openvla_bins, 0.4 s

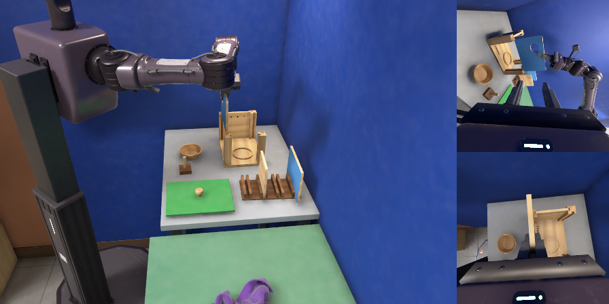R -17 -232 1502, -7 49 87, 99 -5 11, 9. L -294 -274 1478, 94 34 5, 27 -64 -72, 40. Base. Camera 1766, 2 -84 -55

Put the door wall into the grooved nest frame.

128 139 136 128 127 126 0 128 128 128 128 128 128 93 128 128 128
